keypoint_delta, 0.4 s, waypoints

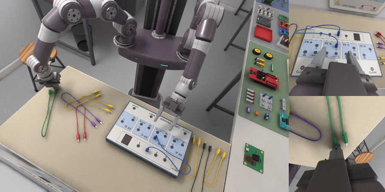R -402 791 550, -1 98 18, -99 1 -14, 3. L 176 686 309, -41 64 -65, -85 0 53, 68. Base. Camera 806, 10 83 55, 99 -12 0

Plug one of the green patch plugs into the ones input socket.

R500472500496500500505500501 L487449497486514526519513500 B500500500
